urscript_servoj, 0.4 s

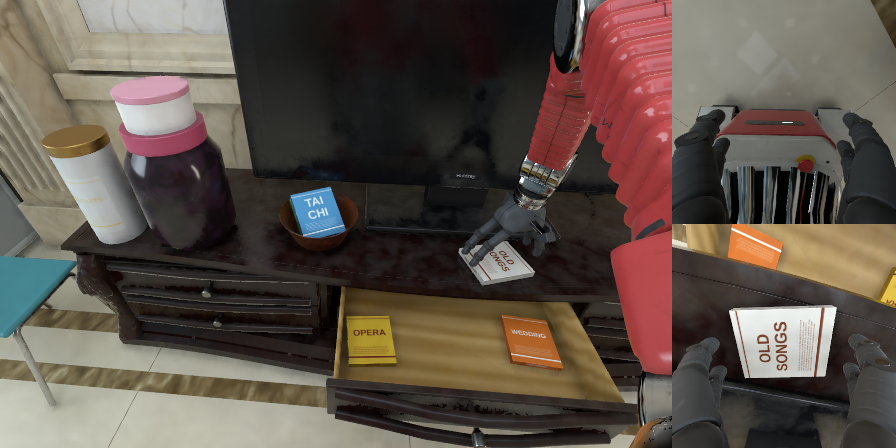R joints -31 136 -41 84 32 31 35, 406 -706 216, 6 -3 -100, 47 88 0, 126, tips 18 -79 143, 18 79 144, -18 79 144, -18 -79 144. L joints 12 -6 -42 108 -13 -102 128, 325 -21 44, 0 0 -100, 0 -100 0, 126, tips 18 74 147, 18 -74 147, -18 -74 147, -18 74 147. Torso joints 101. Head -40 39. Camera 225 -55 751, 59 -50 -63, -64 -76 0
servoj([-0.5379, 2.3782, -0.7227, 1.4719, 0.5653, 0.5475, 0.6043]) # right
rq_move(0) # right
set_thumb([0.018, -0.079, 0.143]) # right
set_index([0.018, 0.079, 0.144]) # right
set_middle([-0.018, 0.079, 0.144]) # right
set_ring([-0.018, -0.079, 0.144]) # right
servoj([0.2040, -0.1072, -0.7271, 1.8796, -0.2262, -1.7763, 2.2286]) # left
rq_move(0) # left
set_thumb([0.018, 0.074, 0.147]) # left
set_index([0.018, -0.074, 0.147]) # left
set_middle([-0.018, -0.074, 0.147]) # left
set_ring([-0.018, 0.074, 0.147]) # left
set_torso([0.101])
set_head([-0.7005, 0.6822])

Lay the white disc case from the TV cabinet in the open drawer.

servoj([-0.5948, 2.3467, -0.6677, 1.4426, 0.5648, 0.5197, 0.6056]) # right
set_thumb([0.018, -0.079, 0.144]) # right
